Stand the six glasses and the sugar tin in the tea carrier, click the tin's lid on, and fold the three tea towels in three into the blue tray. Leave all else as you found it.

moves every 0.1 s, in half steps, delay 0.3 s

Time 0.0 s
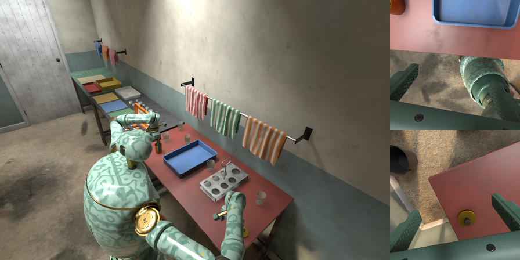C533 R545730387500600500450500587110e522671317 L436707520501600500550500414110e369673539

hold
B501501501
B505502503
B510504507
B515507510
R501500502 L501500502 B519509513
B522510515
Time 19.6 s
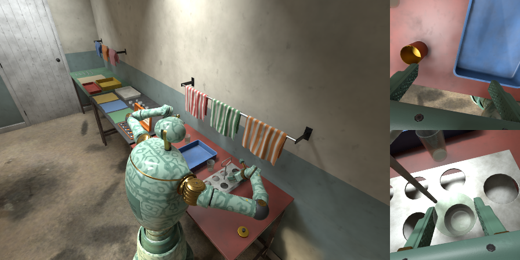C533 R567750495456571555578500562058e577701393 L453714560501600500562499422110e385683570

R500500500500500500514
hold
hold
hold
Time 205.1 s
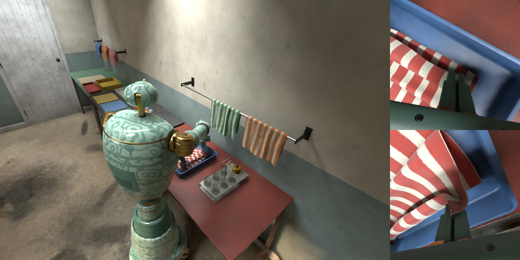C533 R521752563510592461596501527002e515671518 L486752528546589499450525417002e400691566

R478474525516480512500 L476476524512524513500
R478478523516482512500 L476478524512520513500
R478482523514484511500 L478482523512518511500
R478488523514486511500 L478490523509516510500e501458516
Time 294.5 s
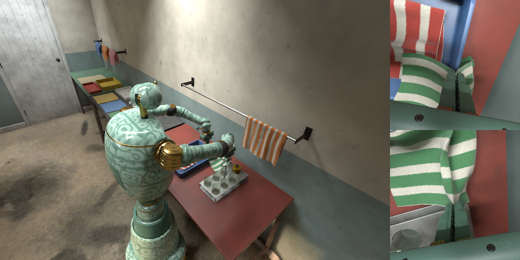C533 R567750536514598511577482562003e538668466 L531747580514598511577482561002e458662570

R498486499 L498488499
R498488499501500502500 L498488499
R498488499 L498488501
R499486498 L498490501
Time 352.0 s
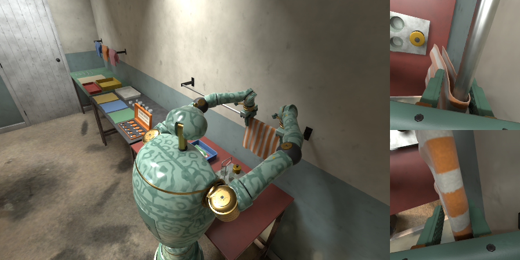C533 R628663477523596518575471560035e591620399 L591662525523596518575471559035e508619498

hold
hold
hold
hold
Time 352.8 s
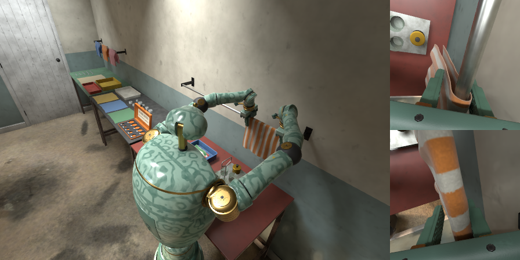C533 R628663477523596518575471560035e591620399 L591662524523596518575471559035e508618498

hold
hold
L497498497
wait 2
L498500499
L495500497
hold
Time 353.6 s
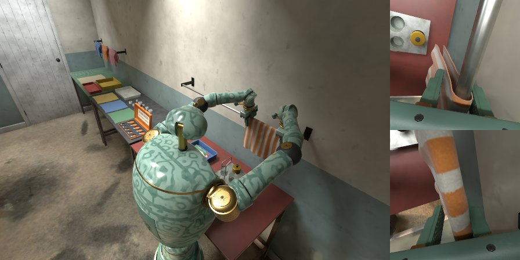C533 R628663477523596518575471560035e591620399 L591662524523596518575471559035e508618499

hold
hold
L497500497
hold
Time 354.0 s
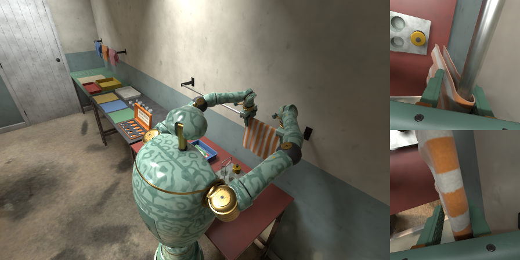C533 R628663477523596518575471560035e591620399 L590662524523596518575471559035e507618499

L497498497
hold
hold
R498498499 L498498499
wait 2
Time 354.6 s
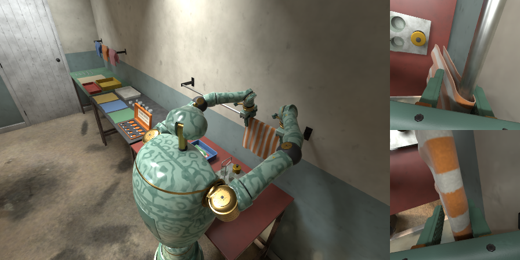C533 R628663477523596518575471560035e591620399 L590662524523596518575471559035e507617499

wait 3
R497498497 L497500497
R494498495 L494498495
R494496495 L494494495
R492490494 L494492493
R492488494 L494488493
R492486494 L492486494
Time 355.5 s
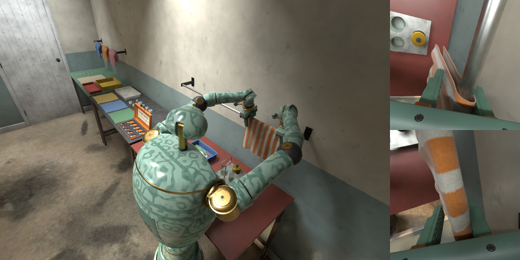C533 R628663477523596518575471560036e591620398 L590663524523596518575471559036e507617500

R492486494 L492486494
R490486495 L492486494
R490486495 L494486493
R490486495 L493486492
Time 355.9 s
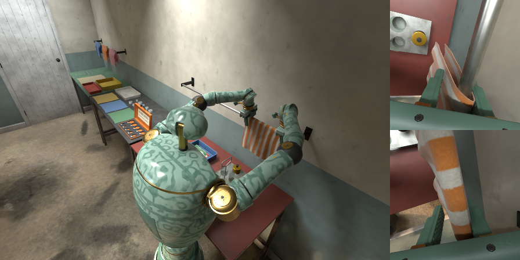C533 R628661477523596518575471560036e591619398 L590661523523596518575471559036e506616499

R492486494 L491486492
R492488494 L492486494
R490486495 L492488494
R490486495 L491486492
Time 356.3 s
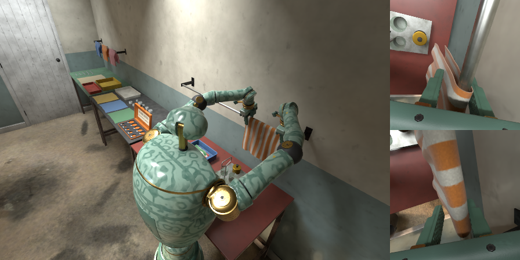C533 R627659476523596518575471560036e591618398 L589659523523596518575471559036e506615499

R490486495 L491486492
R490486495 L491486492
R490486495 L492486494
R490486495 L491486492
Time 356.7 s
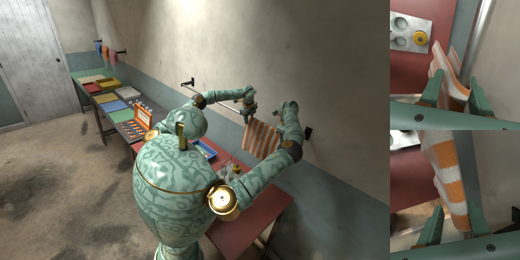C533 R627657476523596518575471560036e591617397 L589657523523596518575471559036e505614499

R490488495 L491486492
R490488493 L492488494
R491486492 L491488492
R490486493 L491488492
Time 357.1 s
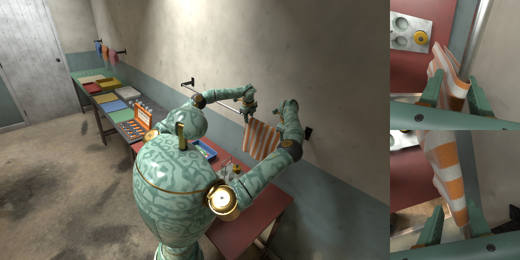C533 R626655475523596518575471560036e590616397 L588655522523596518575471559036e505613499

R490490495 L492490494
hold
hold
hold
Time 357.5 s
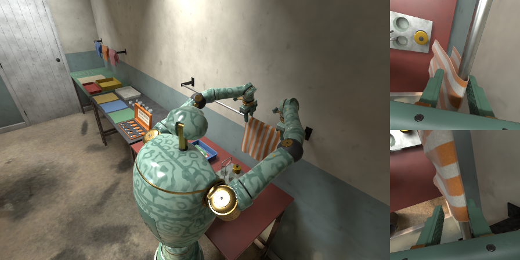C533 R626653475523595518575470560036e590615397 L588653522523596518575471559036e504612498

hold
hold
hold
hold
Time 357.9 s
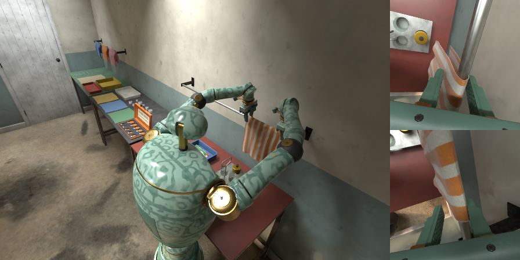C533 R626653475523595518575470560036e590615397 L588653522523596518575471559036e504612498

hold
hold
hold
hold
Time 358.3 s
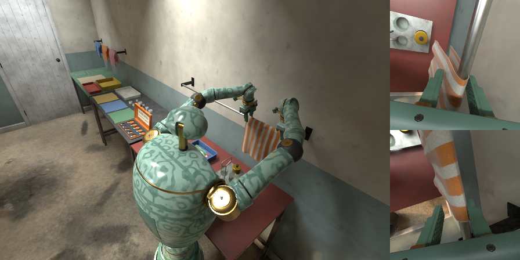C533 R626653475523595518575470560036e590615397 L588653522523596518575471559036e504612498

hold
hold
hold
hold
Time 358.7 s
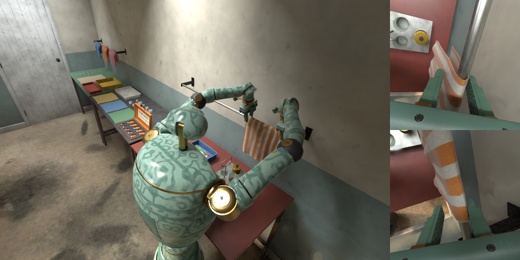C533 R626653475523595518575470560036e590615397 L588653522523596518575471559036e504612498

hold
hold
hold
hold
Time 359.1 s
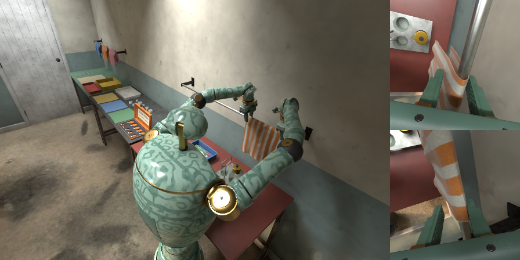C533 R626653475523595518575470560036e590615397 L588653522523596518575471559036e504612498

hold
R493496496500500500491 L492496494500500500491
hold
hold
hold
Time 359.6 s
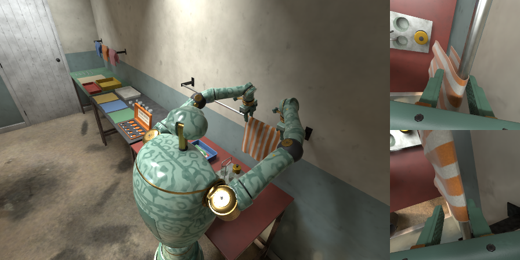C533 R626653475523595518575470560036e590615397 L588653522523596518575471559036e504612498

hold
R490496493 L491496490
R490496495499500502471 L494496493498498501471
R493496496
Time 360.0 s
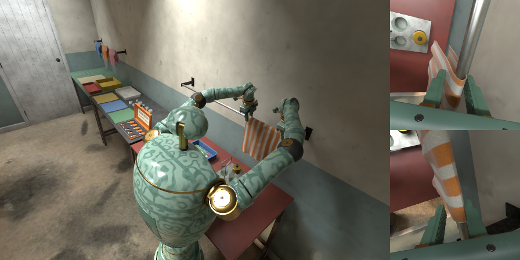C533 R626653476524595519575470559029e590615397 L588653522524595519575470559029e504612498

L488500487
R485498490 L488500487
hold
R485498492 L488500489
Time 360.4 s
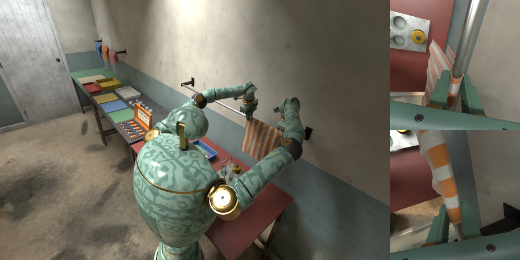C533 R627653476523595519575470559019e589615398 L589652523524595519574469559018e505612498

R488496493 L491498490
R490496495 L493498492
R493494498 L496496495
hold
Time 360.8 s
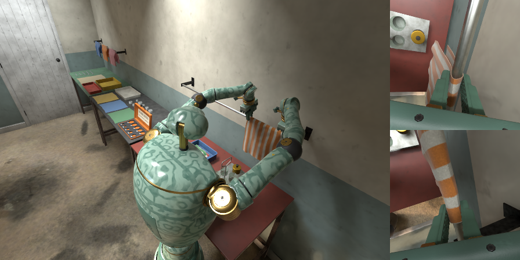C533 R627653476524595519575470559019e589615398 L589652523524595519574469559018e505612498

hold
L496496495
hold
R495494497
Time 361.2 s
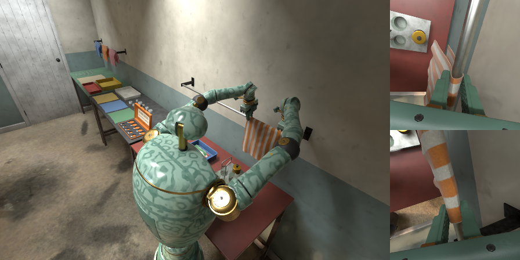C533 R627653476523596518575471560019e588615400 L589652523523596518575470560018e507614496

hold
hold
hold
hold
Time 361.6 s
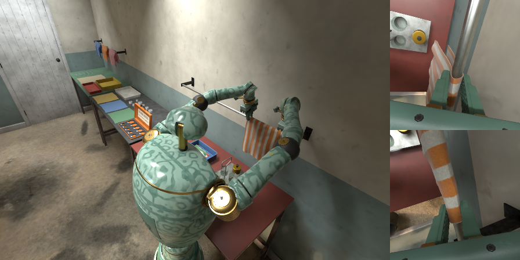C533 R627653476523596518575471560019e588615400 L589652523523596518575471560018e507614496

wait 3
R495492497 L498494494
R493490498 L496490495
R493488498 L496488495
R493486498 L496486495
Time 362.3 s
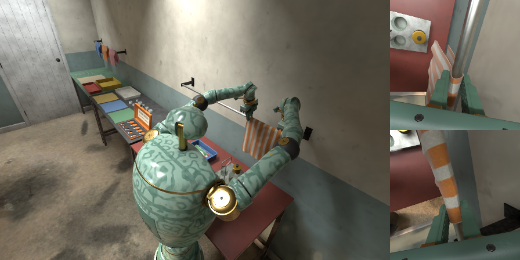C533 R627653476523596518575471560019e588615400 L589652523523596518575471560018e507614496

R493482496 L496484493
R493480496 L496482493
R493480496 L494482493
R493482496 L494482495
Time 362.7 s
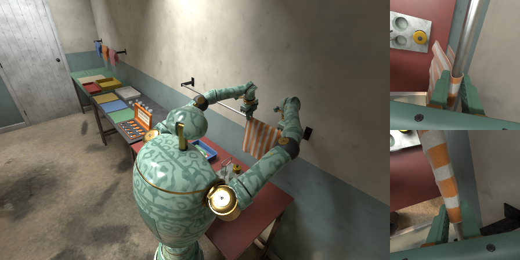C533 R627652476522596518575472560019e588615400 L589652523522596518575471560018e508614496

R494484495 L494484495
R494484495 L494484495
R494486495 L494484495
R495488497 L498496499
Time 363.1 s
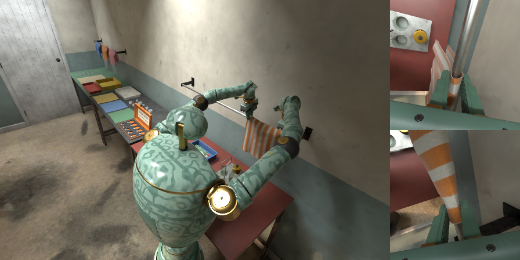C533 R627651476522596518575471560018e588615400 L589650523523596518575471560018e507613495

R501502502 L501500504
R500500500 L501498502
R497494497 L498494499
R497494497 L497492497
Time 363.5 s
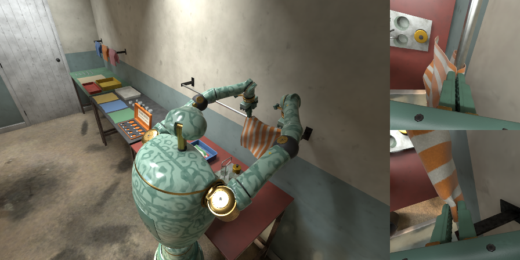C533 R626648475523596519575470559011e587613400 L588648522523596518575471560003e507612495

R498494499 L498492499
R498494499 L498494499
R498492499 L497494497
R497492497 L497492497
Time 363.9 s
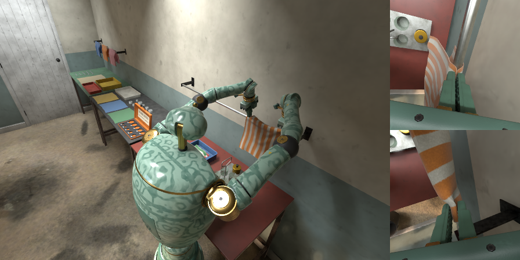C533 R626647475523596518575471560011e587613400 L588647522523596518575471560003e507612494

R497492497 L498492499
R499494498 L498492499
R498494499 L499492498
R498494499 L498492499
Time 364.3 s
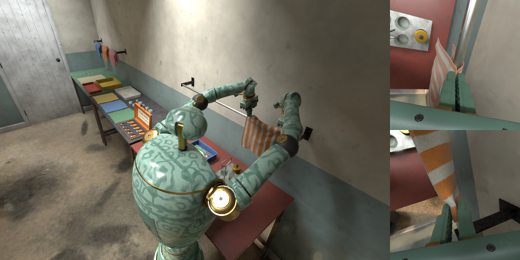C533 R625646475523596518575471560011e586612400 L588646522523596518575471560003e507612494

hold
hold
hold
hold
